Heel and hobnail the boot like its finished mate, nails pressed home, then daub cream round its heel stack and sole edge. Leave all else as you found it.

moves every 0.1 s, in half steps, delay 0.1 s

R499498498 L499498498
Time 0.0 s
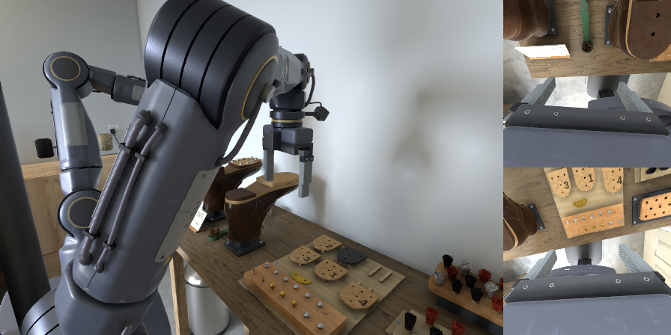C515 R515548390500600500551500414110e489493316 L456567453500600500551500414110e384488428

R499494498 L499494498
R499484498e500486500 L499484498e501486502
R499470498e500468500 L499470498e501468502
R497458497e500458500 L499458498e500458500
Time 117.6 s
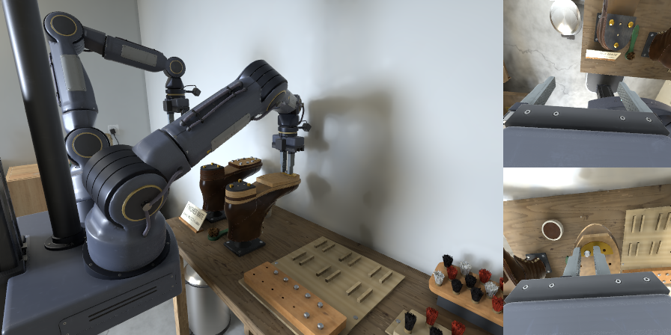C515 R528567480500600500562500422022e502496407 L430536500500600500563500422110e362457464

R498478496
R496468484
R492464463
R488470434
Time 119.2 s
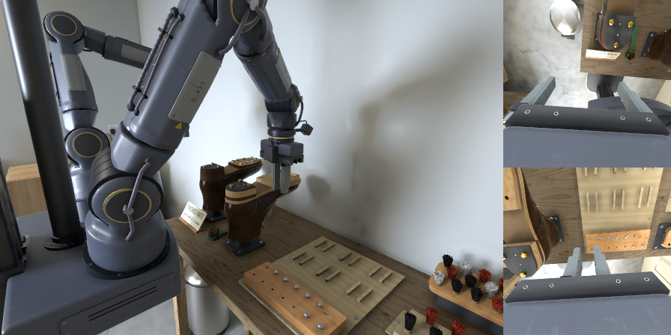C515 R515562414500600501562500422022e485464351 L430536499500600500563500422110e363457464

R488576439
R490592462
R495598481
R498602492e568544534
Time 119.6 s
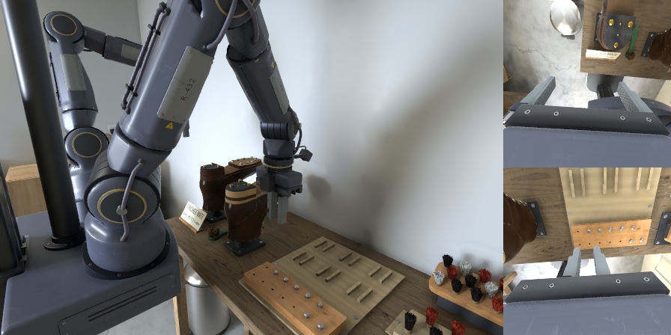C515 R512580403500600500562500422022e491468353 L430536499500600500563500422110e363457464

R498600499e569552541
R498596499
R498582499
R498566499
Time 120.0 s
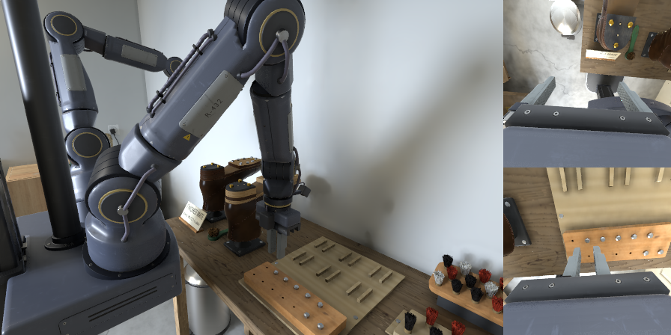C515 R512600402500600500562500422022e502476360 L430536499500600500563500422110e363457464

R498546499
R498526499
hold
hold
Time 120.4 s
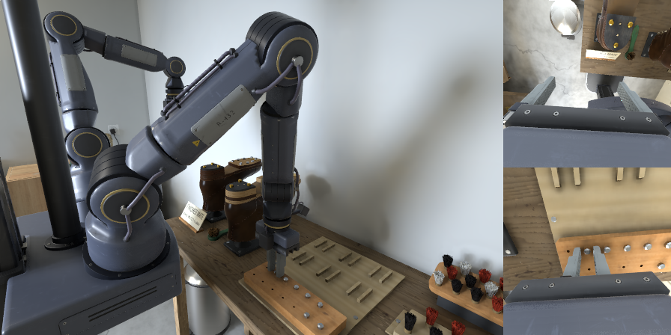C515 R512611402500600500562500422022e508483367 L430536499500600500563500422110e363457464

hold
hold
R498498499500500500479
hold
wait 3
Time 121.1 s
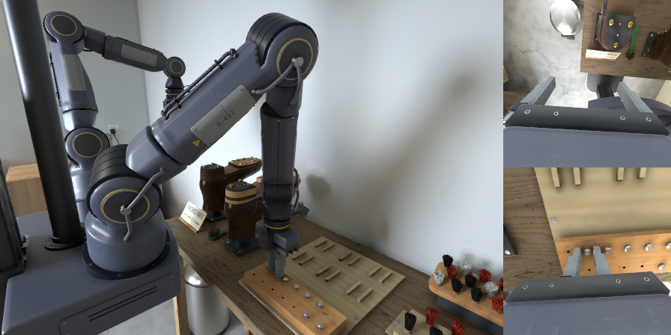C515 R512611402500600500562500422015e508483367 L430536499500600500563500422110e363457464

hold
R500492500
R500480500
R498462499
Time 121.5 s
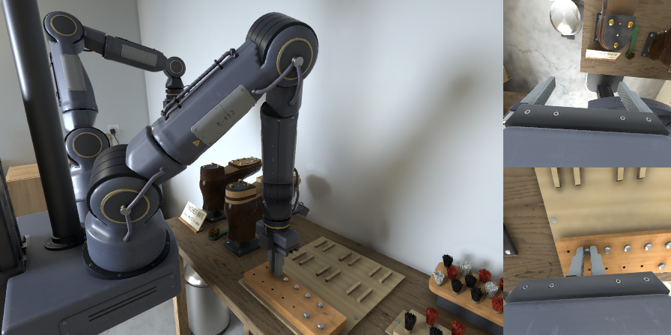C515 R512611402500600500562500422011e508482367 L430536499500600500563500422110e363457464

R499442502
R501426510
R504414521
R509410536
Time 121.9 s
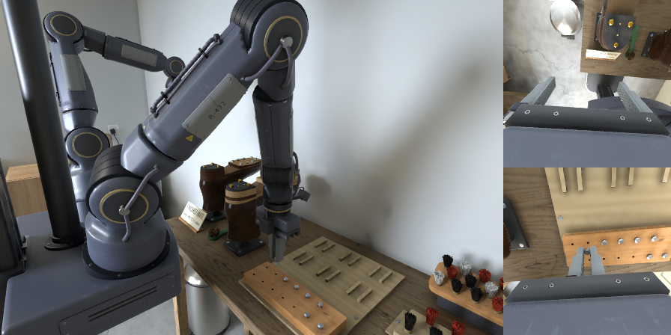C515 R513596404500600500562500422011e499473359 L430536499500600500563500422110e363457464

R512416549
R517428561e494494506
R520436572
R521446578
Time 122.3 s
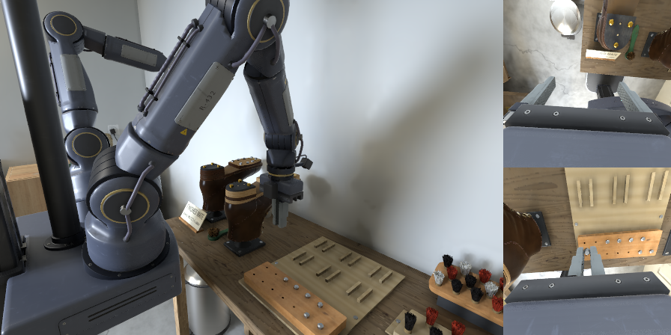C515 R516579416500600500562500422011e496471360 L430535499500600500563500422110e363457464

R522452583
R523454586
R524456584
R522454583
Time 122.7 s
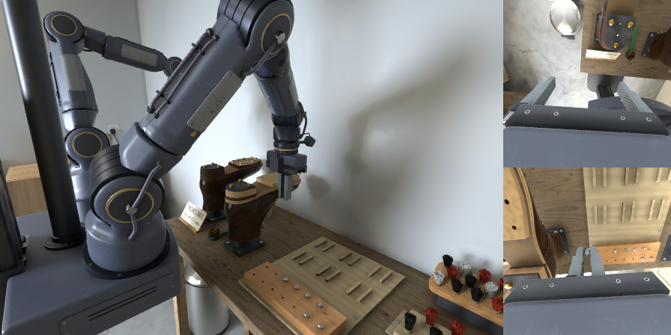C515 R522568435500600500562500422011e500474370 L430536499500600500563500422110e363457464

R522454583
R523454586
R523454586
R524458584
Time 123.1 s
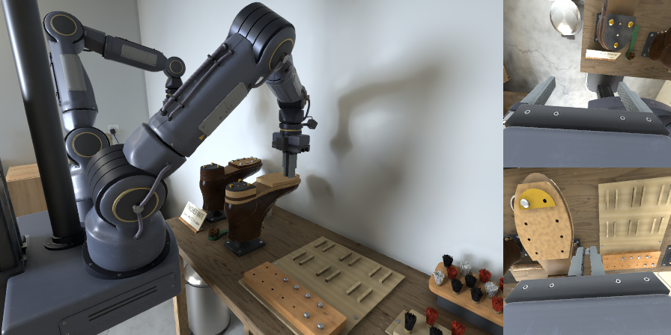C515 R526559451500600500562500422011e501478381 L430536499500600500563500422110e363457464

R525464587
R522490576
R516526554e508550556
R510544529
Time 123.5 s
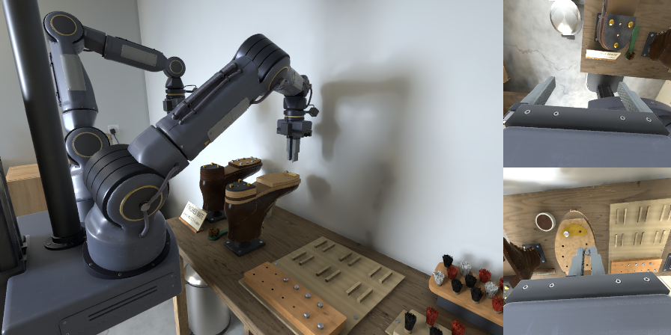C515 R531553470499600500562500422011e502487398 L430536500500600500563500422110e362457464

R504536509
R500522500
R499510497
hold
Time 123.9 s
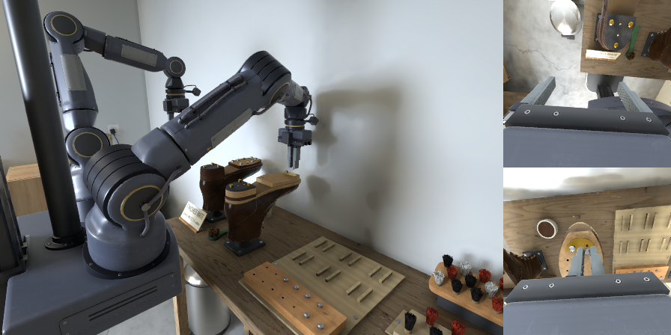C515 R533561474500600500562500422011e503492402 L430536499500600500563500422110e362457464

hold
hold
R499506497
R498516496
R498516496
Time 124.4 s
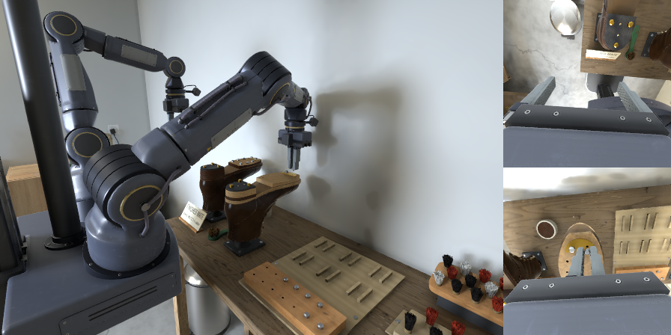C515 R533563474500600500562500422011e504493402 L430536499500600500563500422110e362457464

R499512497
R499512497
R499512497
R501506498
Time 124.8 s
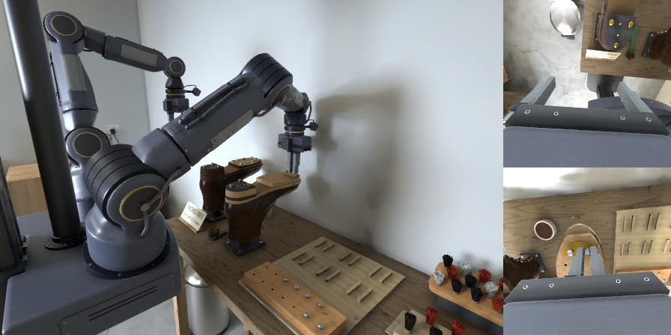C515 R533566474500600500562500422011e504493402 L430536499500600500563500422110e362457464

hold
hold
R501504498500500500511
hold
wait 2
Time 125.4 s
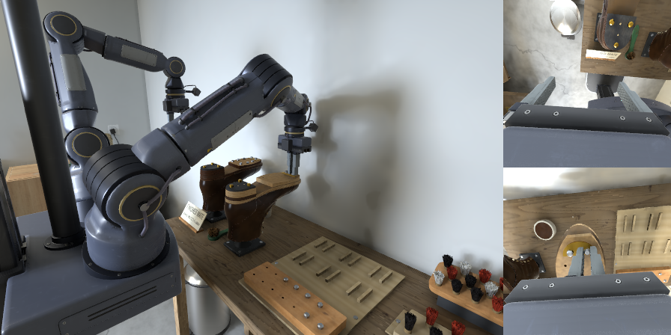C515 R533566474500600500562500422011e504494402 L430536499500600500563500422110e363457464

hold
R498498499
R498490499
R498476499
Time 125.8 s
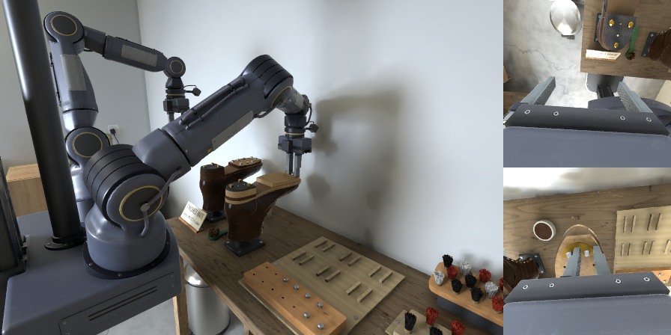C515 R533567474500600500562500422022e504494402 L430536500500600500563500422110e362457464

R497456493
R495438485
R491442464
R487466432
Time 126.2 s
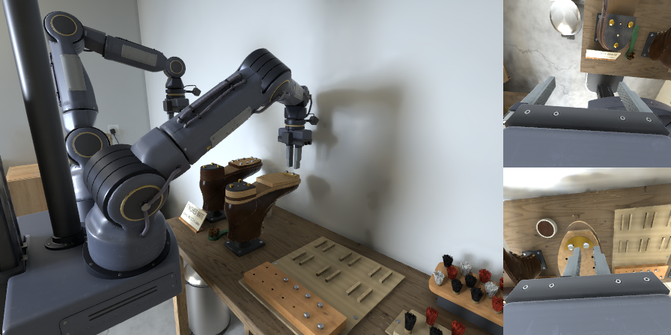C515 R533558473500600500562500422022e503490400 L430536500500600500563500422110e362457464

R485498409
R482530405e505466417
R481546407
R481550407
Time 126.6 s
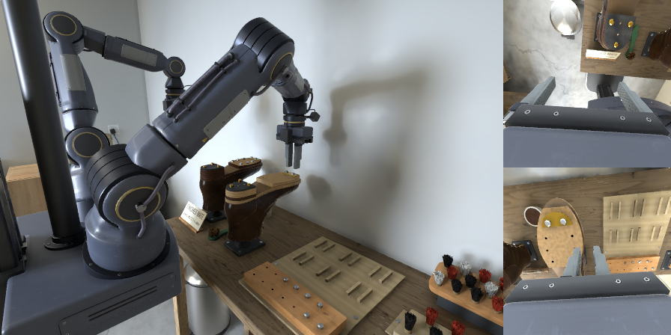C515 R529559453500600500562500422022e503479380 L430535499500600500563500422110e363457464

R481550407
R480550409
R482548410
R482548410
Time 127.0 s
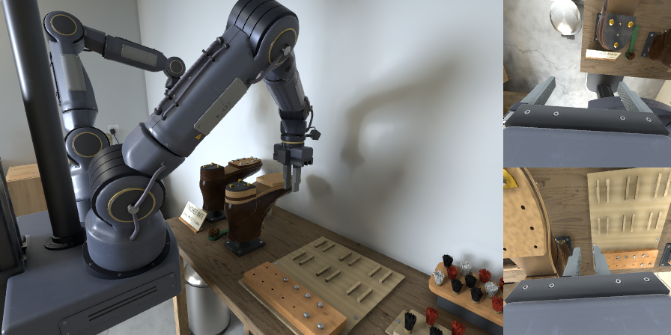C515 R525569435500600500562500422022e501475369 L430536499500600500563500422110e363457464

R481552407
R481550407
R482552410
R483556415
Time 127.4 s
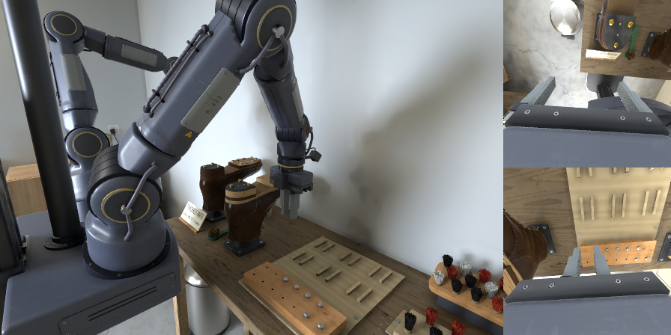C515 R522580415500600500562500422022e498472359 L430536499500600500563500422110e363457464

R484566425e512514477
R487578436
R490584454
R494580475
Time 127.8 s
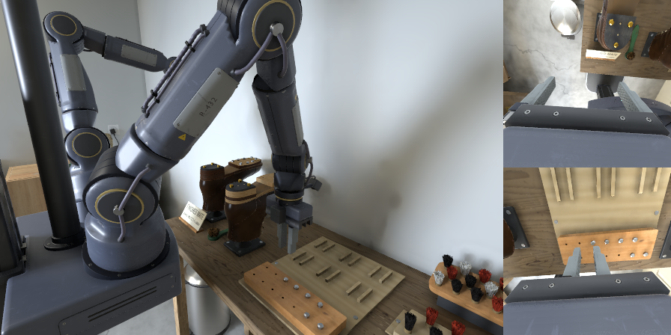C515 R518597398500600500562500422022e502477355 L430535499500600500563500422110e363457464

R496568488
R498544496
R498524499
R498510499
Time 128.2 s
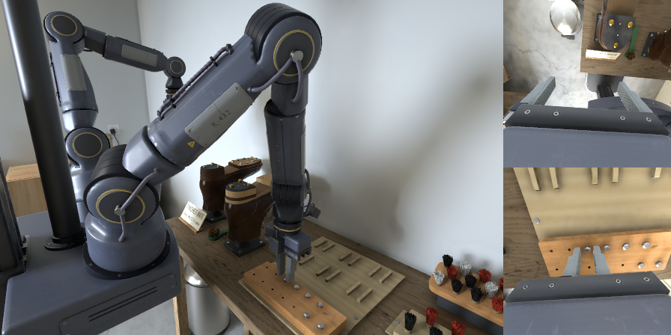C515 R518610395500600500562500422022e508482360 L430536499500600500563500422110e363457464

hold
hold
hold
R500498500500500500479
hold
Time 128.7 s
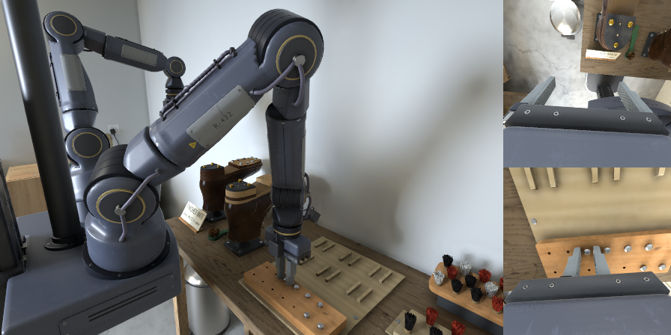C515 R518612395500600500562500422022e509483361 L430536499500600500563500422110e363457464

R498498499
hold
hold
hold
R498492499
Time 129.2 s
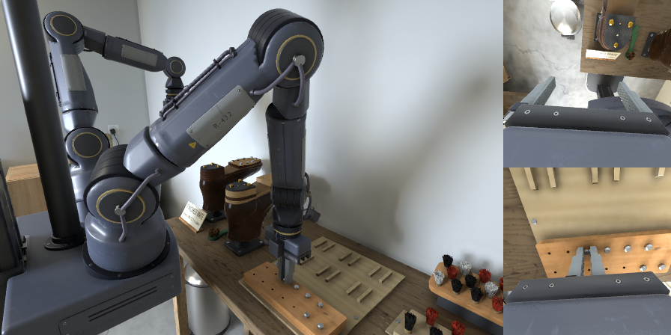C515 R518611395500600500562500422011e509483361 L430536499500600500563500422110e363457464

R498480499
R498460499
R498442499
R498426503
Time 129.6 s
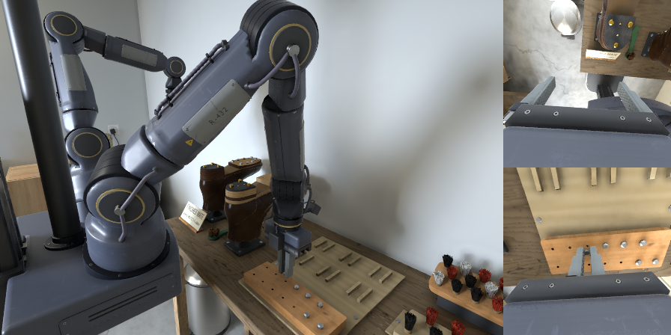C515 R518603395500600500562500422011e504478356 L430536499500600500563500422110e363457464

R498410511
R500406523
R501408538e461470484
R499418556
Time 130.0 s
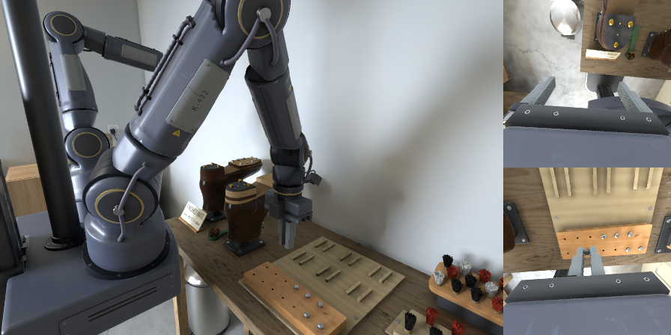C515 R518586399500600500562500422011e495471352 L430535499500600500563500422110e363457464

R500432570
R500444582
R500454589
R501460592
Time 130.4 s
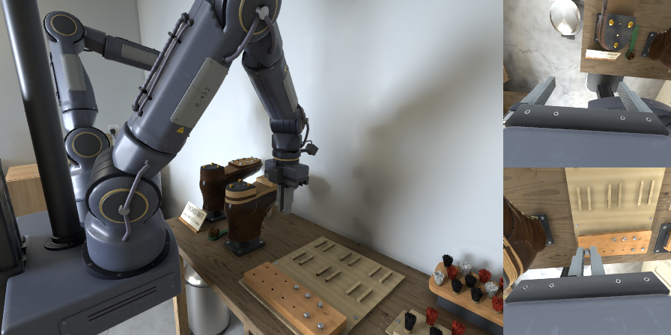C515 R518571418500600500562500422011e494469357 L430536499500600500563500422110e363457464

R500464593
R500464593
R501464592
R500464593
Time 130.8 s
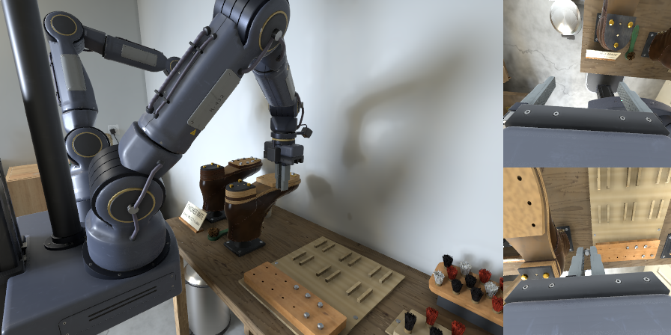C515 R519563439500600500562500422011e498472370 L430536499500600500563500422110e363457464

R499466591
R500464593e512530570
R500464593e510532573
R500470593e501534580
